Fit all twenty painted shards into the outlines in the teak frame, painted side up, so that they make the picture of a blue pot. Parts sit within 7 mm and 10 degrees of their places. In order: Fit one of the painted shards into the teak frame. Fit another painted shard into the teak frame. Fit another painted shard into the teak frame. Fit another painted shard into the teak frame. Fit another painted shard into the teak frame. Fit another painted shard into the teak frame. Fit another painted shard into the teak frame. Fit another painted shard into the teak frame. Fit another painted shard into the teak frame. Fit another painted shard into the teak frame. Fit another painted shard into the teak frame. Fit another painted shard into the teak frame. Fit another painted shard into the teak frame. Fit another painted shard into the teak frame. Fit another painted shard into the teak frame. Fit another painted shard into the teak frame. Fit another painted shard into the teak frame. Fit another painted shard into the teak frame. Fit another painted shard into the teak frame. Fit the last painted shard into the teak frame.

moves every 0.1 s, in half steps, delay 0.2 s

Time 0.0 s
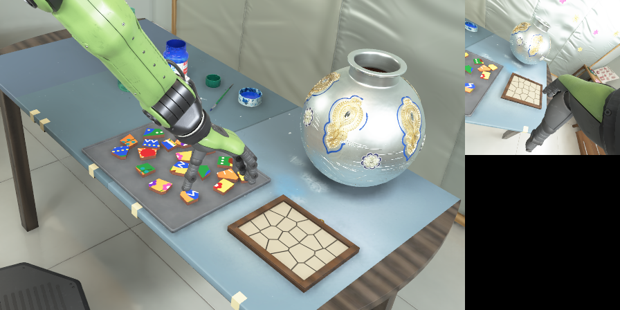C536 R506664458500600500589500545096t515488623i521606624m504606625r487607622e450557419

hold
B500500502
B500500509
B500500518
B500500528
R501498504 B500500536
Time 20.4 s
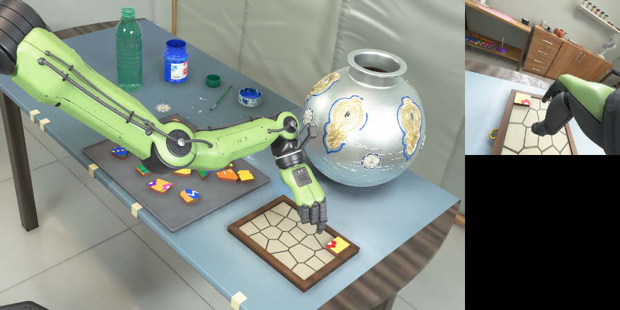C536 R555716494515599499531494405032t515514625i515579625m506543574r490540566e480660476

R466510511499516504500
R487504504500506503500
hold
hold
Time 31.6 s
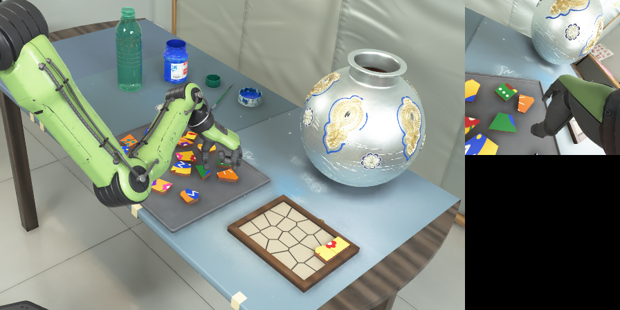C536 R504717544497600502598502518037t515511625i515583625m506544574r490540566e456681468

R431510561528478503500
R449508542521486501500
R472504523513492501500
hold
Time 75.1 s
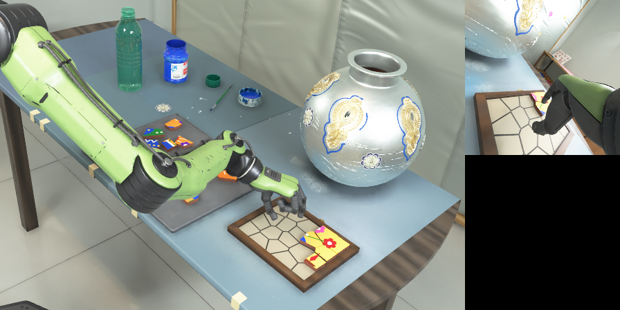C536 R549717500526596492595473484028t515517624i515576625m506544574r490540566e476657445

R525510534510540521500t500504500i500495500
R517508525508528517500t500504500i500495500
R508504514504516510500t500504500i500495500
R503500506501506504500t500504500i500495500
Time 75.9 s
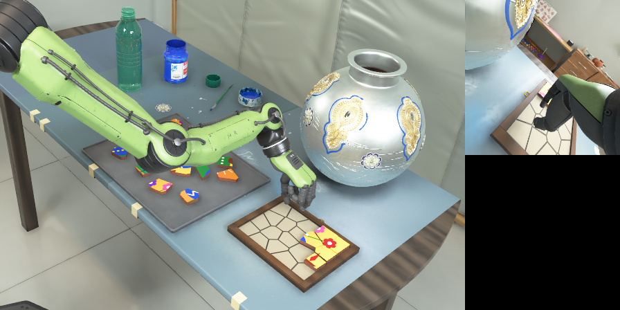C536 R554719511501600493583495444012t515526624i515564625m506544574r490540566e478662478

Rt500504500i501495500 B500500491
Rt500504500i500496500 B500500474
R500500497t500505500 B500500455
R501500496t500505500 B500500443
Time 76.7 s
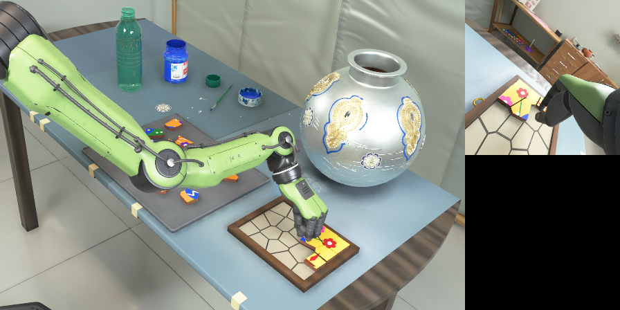C536 R558719476500600493571495430000t516536624i516556626m506544574r490540566e477662455

R499498504t499500501i499503501
Rm500500501r500500501
hold
hold
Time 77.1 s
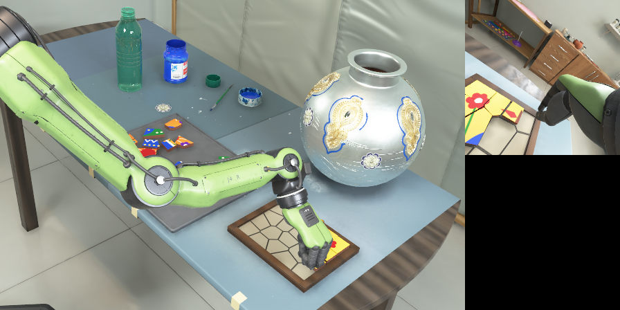C536 R558719463500600493566495425000t515538624i516555625m506544574r490540566e476662450

hold
R506516511504500501500
R511530520510498501500
R508530517
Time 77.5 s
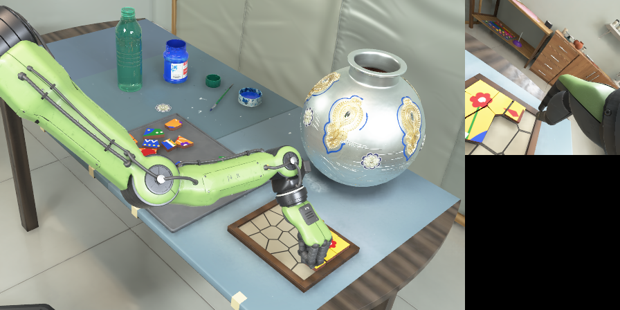C536 R558719464500600493567495426000t515538625i516556626m506544574r490540566e476662451

R504520504503500500500
R500514500503500500500
R500512500
R500510500
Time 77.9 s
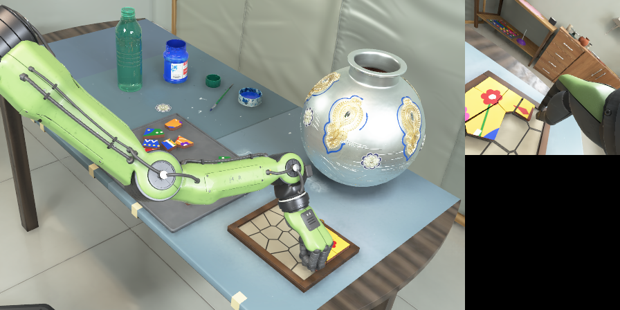C536 R559725467498600498567499426000t515538625i516556626m506544574r490540566e476662455

R500506500
R500502503501500501500
R503502506503500500500
R506500506
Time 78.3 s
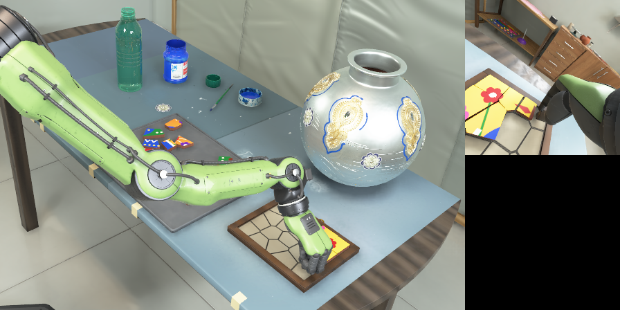C536 R559727467498600499567500426000t515538625i516556626m506544574r490540566e476663456

R506500506
hold
R501498501
R500490500
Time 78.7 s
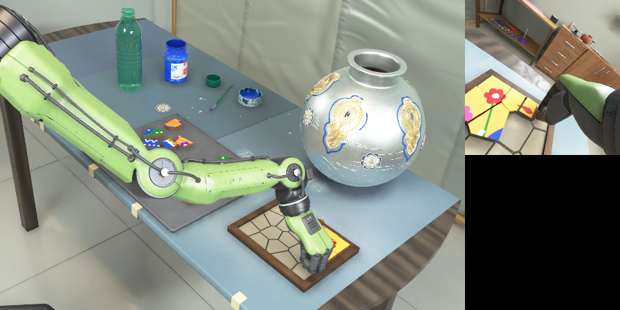C536 R560727469498600500568501426000t515538625i516556626m506544574r490540566e477662457

R500482500
R499472501497500500500
R499466501496500499500
R499476501497500500500
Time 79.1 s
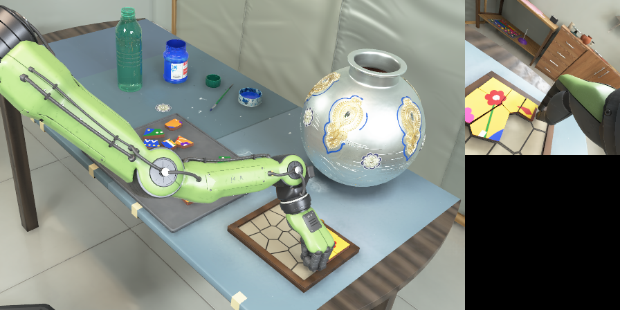C536 R560725469499600500567501426000t515538625i516556626m506544574r490540566e477662457

R500490500
R500498500
hold
R499500501500502500500t500496500i499504500
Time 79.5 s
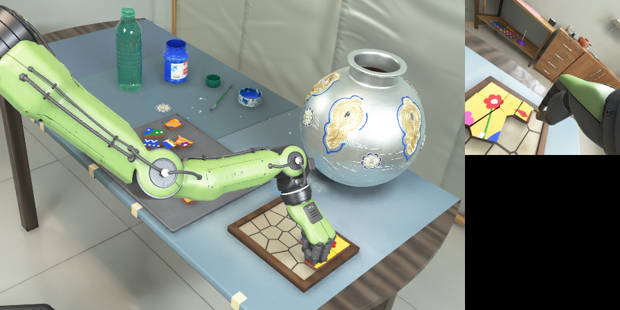C536 R560720469499600498567499426000t515538625i516556626m506544574r490540566e477661455

R487494510501512504500t500488500i499512500
R475488520503526508500t500480500i499520500
R456490535506542514500t500475500i499524500
R443498545507552516500t500482500
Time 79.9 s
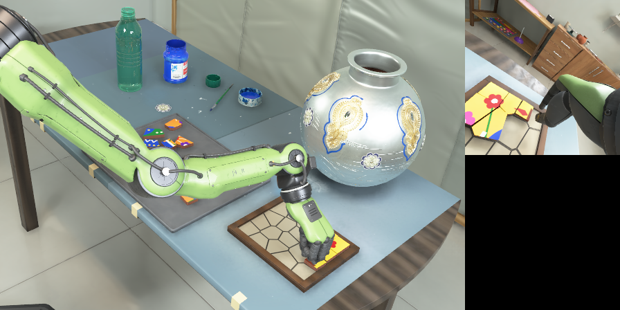C536 R557719471495600499560502420013t515527625i515567626m506544574r490540566e478661458

R446506542506546514500
R459512532501532510500
R477510517500516506500
R493504504500506503500
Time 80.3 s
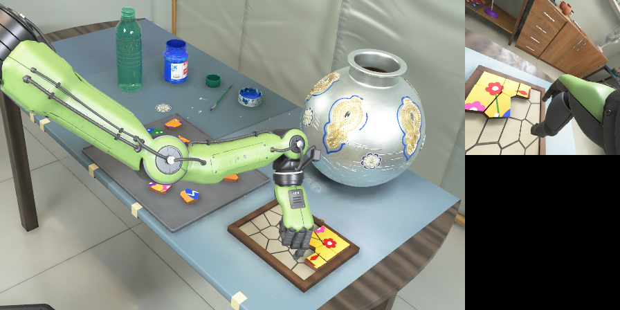C536 R547720479487599506534510406039t515510625i515583626m506544574r490540566e479660466

hold
hold
hold
hold
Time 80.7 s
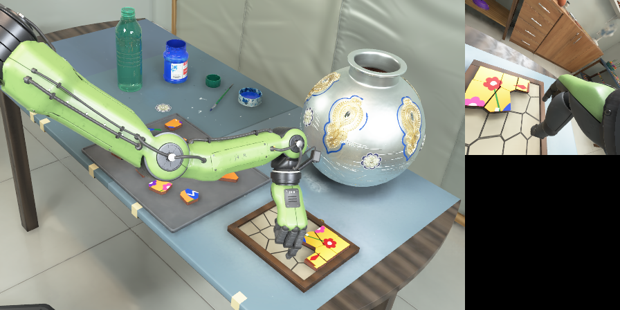C536 R545721480486599506529510405039t515509625i515584626m506544574r490540566e479660468

R500494500
R500482500e499484499
R500466500e499468499
R500452500e500458497
R497450500e500458497
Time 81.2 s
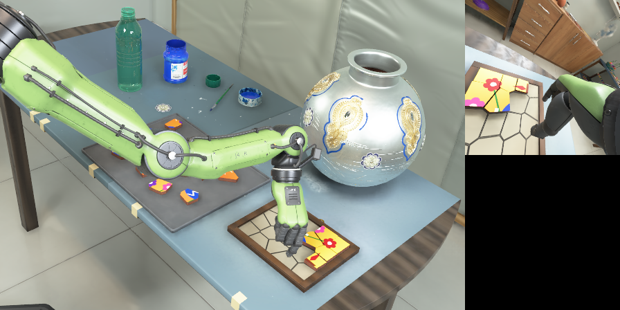C536 R546718480486599506529510405039t515509625i515584626m506544574r490540566e479659468

R499452499e500458497
R500462500e500458500
R500476500e499464501
Re499482501
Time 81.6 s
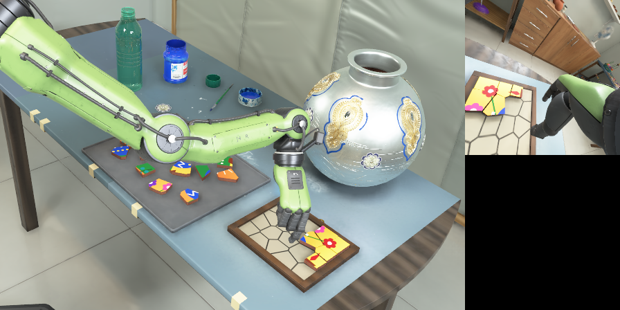C536 R545708480486599506529510405039t515509625i515584626m506544574r490540566e479650468

hold
hold
hold
hold
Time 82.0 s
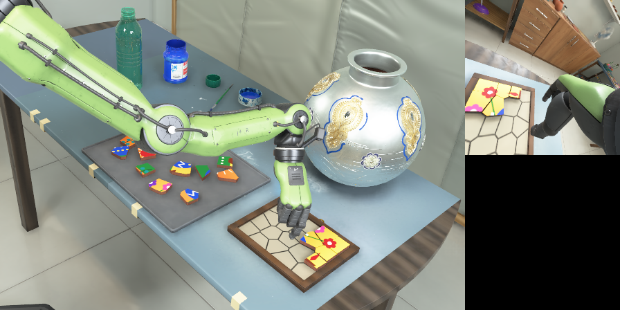C536 R545706480486599506529510405039t515509625i515584626m506544574r490540566e478645468

B500500503
B500500515
B500500534
R499498504 B500500551
R497498506 B500500561
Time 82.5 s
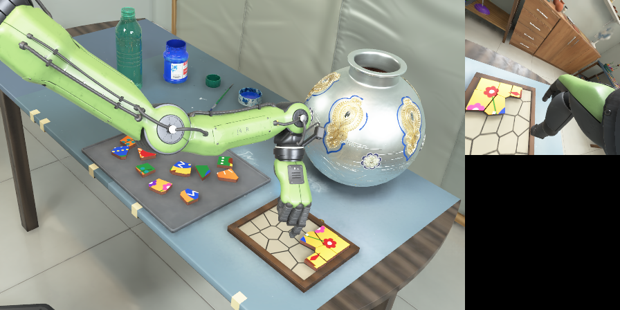C536 R545706482486599506530510405039t515509625i515584626m506544574r490540566e479645470

B500500565
B500500562
B500500553
B500500538
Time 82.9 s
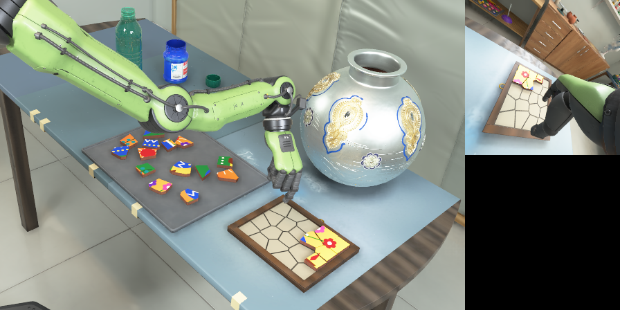C536 R541706513485599504546510412039t515509625i515584626m506544574r490540566e478645489

B500500520
R501500499
R503500497
hold
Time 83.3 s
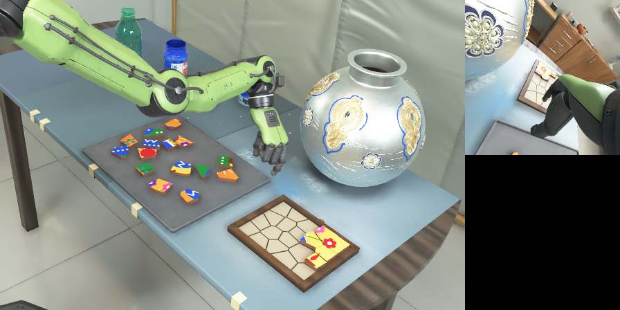C536 R535706534484599502556510418039t515509625i515584626m506544574r490540566e475646502

hold
hold
R479502507499514504500
R456506516497528508500
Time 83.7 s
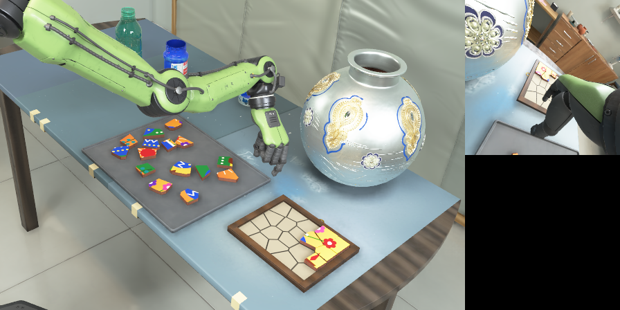C536 R536706533484599502556510418039t515509625i515584626m506544574r490540566e475645501

R429512528493542510500
R409514537489552511500
R398518539484554510500
R400522538482548504500
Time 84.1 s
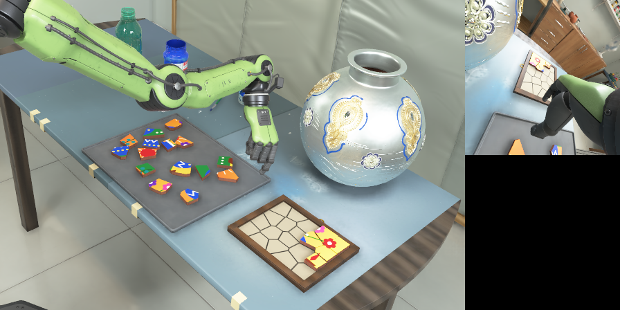C536 R527707536480598503539510409039t515509625i515584626m506544574r490540566e473645507

R401528537482540499500
R401534539483536494500
R402538541486532489500
R408538538487526484500
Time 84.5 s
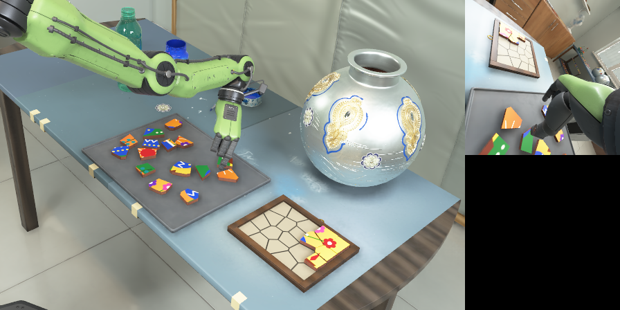C536 R506712544478597498505499400039t515509625i515584626m506544574r490540566e466644519

R422532527490520487500
R443524520493514490500
R470514510497508494500
hold
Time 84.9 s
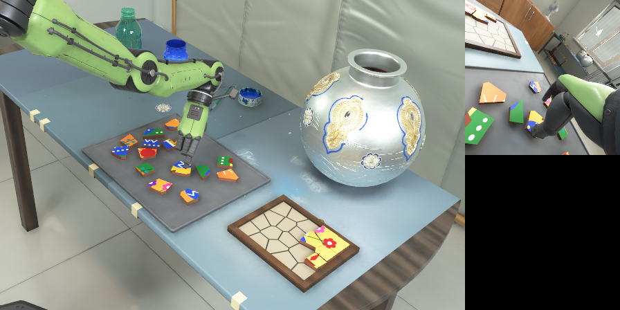C536 R486720551486599493484491402039t515509625i515584626m506544574r490540566e456647526

hold
hold
hold
hold
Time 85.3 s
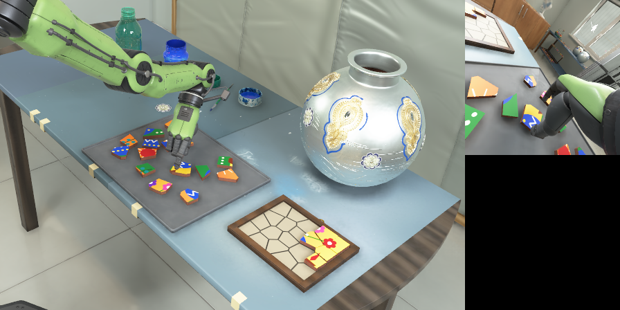C536 R483721552488599492480490402039t515509625i515584626m506544574r490540566e454648527

R500500503
hold
hold
hold
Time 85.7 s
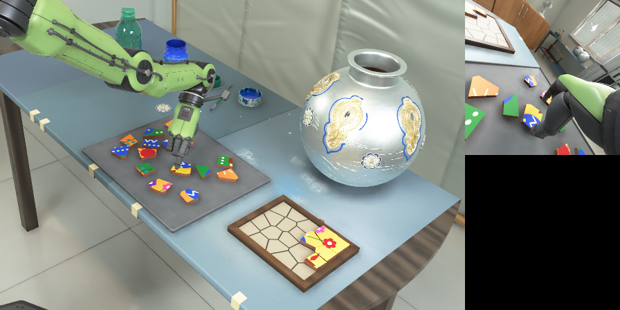C536 R483721552488599492480490402039t515509625i515584626m506544574r490540566e454647528

R499520499507500490500
R497536497513500482500t500503500i500498500
R496534496511500486500t501504500i501496500r500500499
R500522500t500502500i500498500r500500499
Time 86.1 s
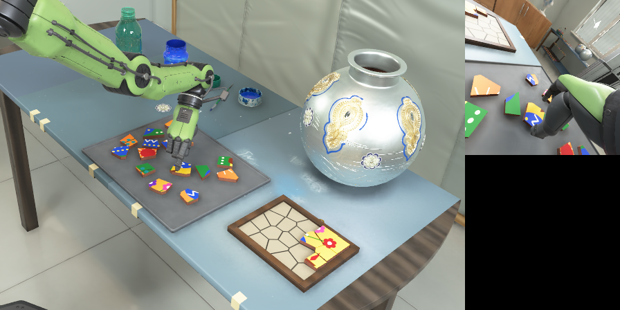C536 R483724552493600495480494402039t515509625i515584626m506544574r490540566e453649526

R501512501t500509500i500491500r500499500
R500506503t500510500i500495500r500500501
Ri500495500
Rt500500499i500496499
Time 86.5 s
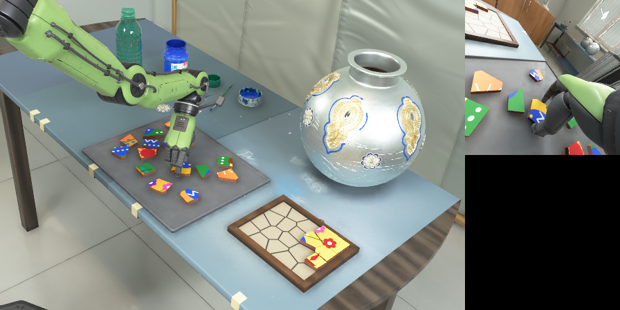C536 R483728552497600499480499402030t515515625i515578626m506544574r490540566e451653523

Rt500504499i501490499m500500498r500500498
Rt501509498i502485497m500500497r500500497
Rt501513498m500500497r500500497
Rt501514498i501486498m500500497r500500497
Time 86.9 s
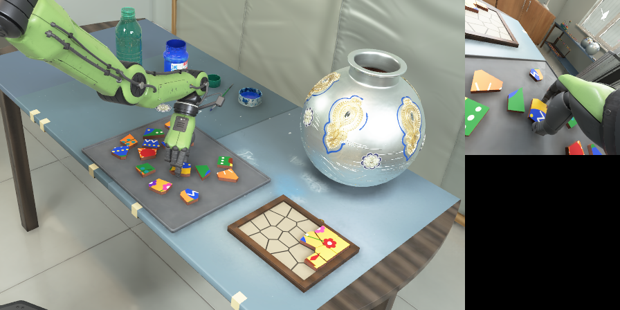C536 R482729552497600499480499402029t515515624i515576625m506544573r490540565e451653523

R500496500t501515498i501488498m500500497r500500497
R500492500i501487498m500500497r500500497
R500486500499500501500m500500497r500500497
R500478500496500504500
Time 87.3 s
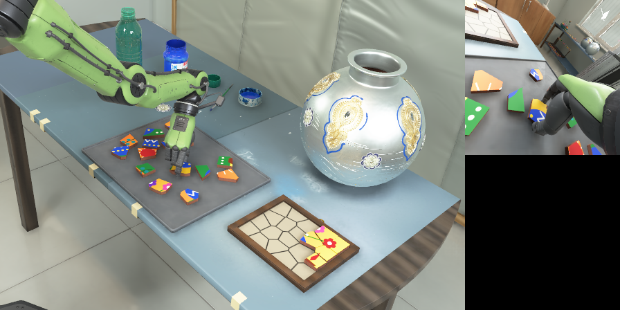C536 R482728552497600499480499402028t515516624i515575625m506544569r490540561e451653523

R520468489492498508500t501514498m500500497r500501497
R554460463487498516500
R576464441489496517500m500500497r500501498
R582476427494494514500
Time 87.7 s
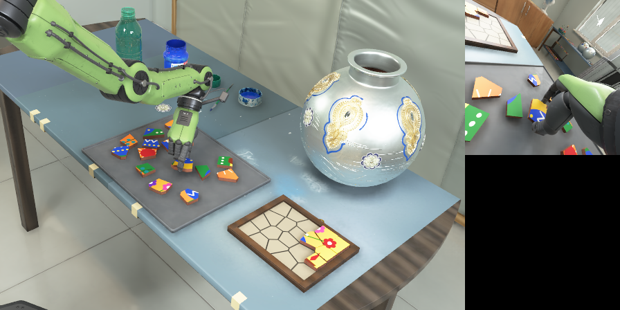C536 R487722549491599493481491402028t515516624i515575625m506544565r490541558e455649524

R578486419497490511500m500501498r500501499
R575488417499486507500
R575490417500482503500
R576492418501480499500
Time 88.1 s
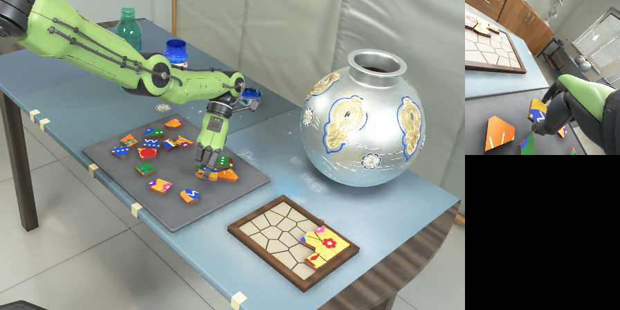C536 R502718535483598489487487402029t515516624i515575625m506545563r490542557e464645520

R578494419503476497500
R579496421503472494500
R579498421503468492500
R578500422501464490500
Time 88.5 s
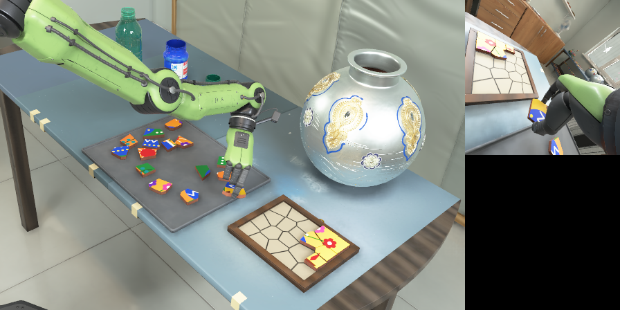C536 R519717518485598488503489401029t515516624i515575625m506545563r490542556e471648506

R576502421500460489500
R578504422499456487500
R578504422496450487500
R576504424493446487500
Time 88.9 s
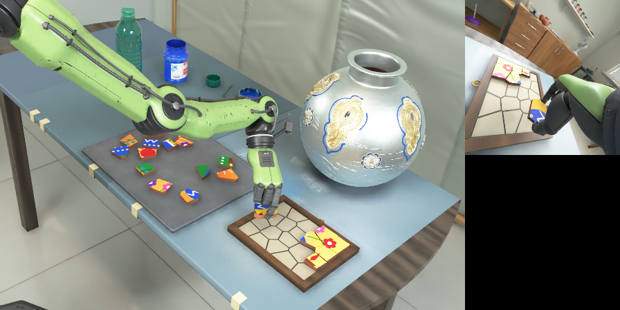C536 R537717501495599486530488405029t515516624i515575625m506545563r490542556e475649491

R567506431493448487500
R551504446493456490500
R530502468494470494500
hold
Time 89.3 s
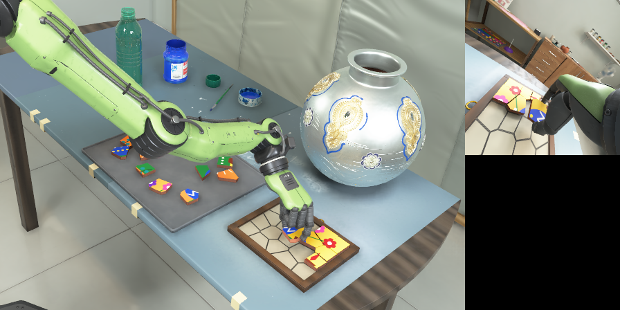C536 R554718484511598482564480426029t515516624i515575625m506545563r490542556e477649470

R501500499
hold
hold
R497514497503502500500
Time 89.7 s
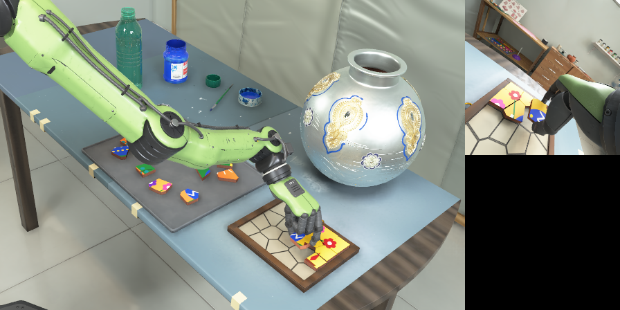C536 R556719483513598482568478430029t515516624i515575625m506545563r490542556e477648468

R496530496506502503500
R496530499506502503500
R499520501
R500512500503500500500
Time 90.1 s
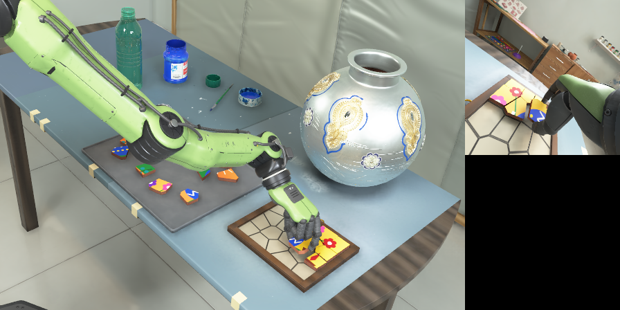C536 R555723482511598484567481429029t515516624i515575625m506545563r490542556e477649469

R501508499
R503504500503500500500
R504504501t501511499i501490499r500501500
R504502501t500504500i500497500r500501500
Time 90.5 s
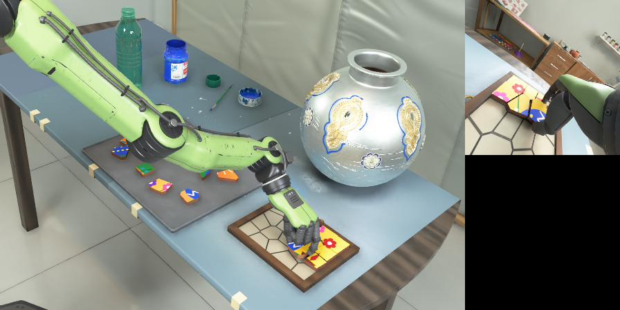C536 R556725482511598487567483428029t515516624i515575625m506545563r490542556e476650471

Rt500499500i500501500r500499500
R500500500t500498500i500502500r500499500
Rt500497500i500503500
Rt500497500i500503500
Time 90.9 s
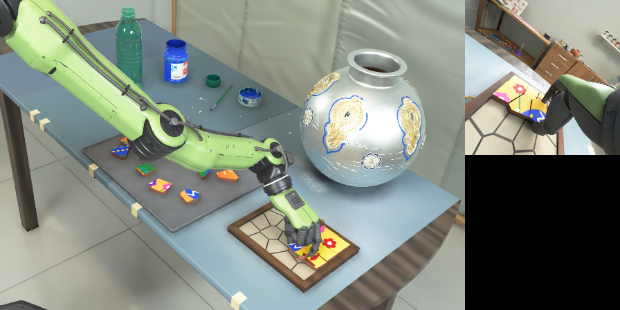C536 R556726482511599487567483428031t515515625i515576626m506545563r490542556e476650472

Rt500498500i500503500m500499504r500499503
Rm500498507r500499505
R499498501m500498508r500499507
R496498504t500501500i500501500m500500506r500499506
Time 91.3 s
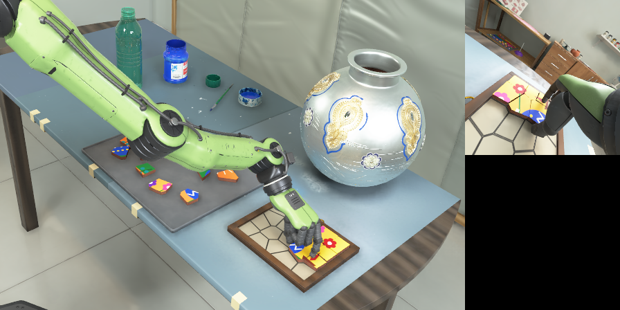C536 R556726482511599487567483428035t515512625i515580626m506544565r490541558e476650472

R496496504m500501504r500499504
R496494504m500501503r500500502
R496484504497500497500r500500501
R492474503496500496500t500497500i500503500r500500501
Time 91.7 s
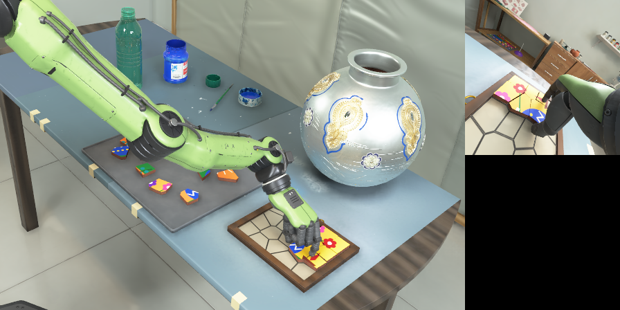C536 R555725483511599487567483428034t515513625i515581626m506544573r490540565e476650471

R462466496490504493500
R425464490487508490500
R394474484492508486500
R378486477497506486500
